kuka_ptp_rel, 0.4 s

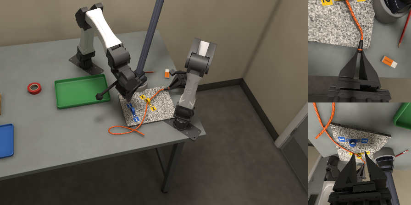R joints 70 16 92 68 67 -94, 160 55 945, -34 20 -92, -27 -96 -11, 28. L joints 164 3 133 57 116 -52, -79 148 885, 31 -37 -88, -64 -76 9, 11. Camera 819 570 1976, -55 -31 -78, -58 81 9

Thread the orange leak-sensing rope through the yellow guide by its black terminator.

L: PTP_REL {A1 0.00, A2 -4.58, A3 3.74, A4 -2.21, A5 0.18, A6 -6.98}
L: GRIP(6.8)
